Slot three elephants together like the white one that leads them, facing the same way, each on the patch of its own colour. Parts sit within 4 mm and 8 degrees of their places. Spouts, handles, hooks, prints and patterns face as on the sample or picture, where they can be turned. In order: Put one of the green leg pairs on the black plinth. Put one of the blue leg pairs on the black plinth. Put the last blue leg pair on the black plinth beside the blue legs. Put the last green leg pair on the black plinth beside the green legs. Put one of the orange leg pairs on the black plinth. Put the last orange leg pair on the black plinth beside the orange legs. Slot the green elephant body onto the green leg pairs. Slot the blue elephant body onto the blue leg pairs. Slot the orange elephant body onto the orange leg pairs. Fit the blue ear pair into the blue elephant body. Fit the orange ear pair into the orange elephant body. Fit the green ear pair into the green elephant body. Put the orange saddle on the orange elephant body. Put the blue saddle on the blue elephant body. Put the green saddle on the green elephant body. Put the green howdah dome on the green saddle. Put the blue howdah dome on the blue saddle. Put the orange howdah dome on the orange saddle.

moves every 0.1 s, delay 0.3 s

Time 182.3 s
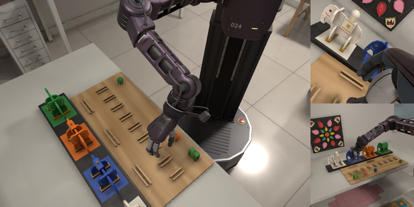C552 R511660334505599488422496438037t513515604i520564606m505564605r491534555l482533550e487592403

R536517510e524501481
R523516506500499500500
R512511503
hold
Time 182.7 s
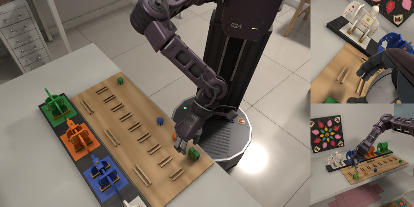C552 R529666339505599488422496438037t513515604i520564606m505564605r491534555l482533550e499589393

R502500501
hold
hold
R500509500t500505500i500494500m500495500
